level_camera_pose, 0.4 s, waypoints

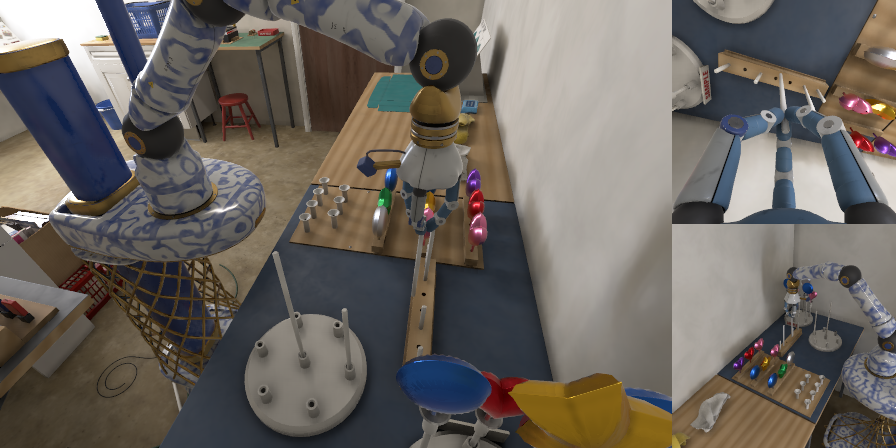R 117 360 418, 1 100 0, 48 0 88, 3, tips 0 -9 146, 8 5 148, -8 5 148. Base. Camera 600, -4 64 77, 100 7 0
R529590354501600500548500588003t500500500i500500500m500500500 B500500500

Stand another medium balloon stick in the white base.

R498572333502600502548497588000t500506497i486496493m515495492
